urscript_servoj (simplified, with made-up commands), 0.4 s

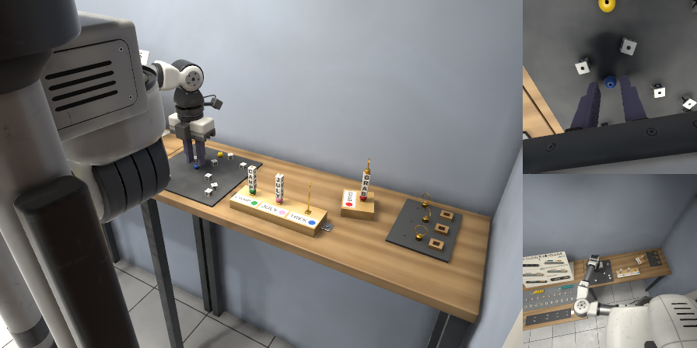R joints -91 95 100 106 87 79 158, 617 307 834, -1 -1 -100, 15 -99 1, 26. Torso joints 616. Base. Camera 50 -386 1323, 66 54 -52, 63 -77 -1
servoj([-1.5927, 1.6659, 1.7431, 1.8481, 1.5181, 1.3830, 2.7495])
rq_move(194)
set_torso([0.616])
set_base([0.000, 0.000, 0.0000])

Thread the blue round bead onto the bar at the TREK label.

servoj([-1.5856, 1.6477, 1.7662, 1.8428, 1.5405, 1.3657, 2.7450])
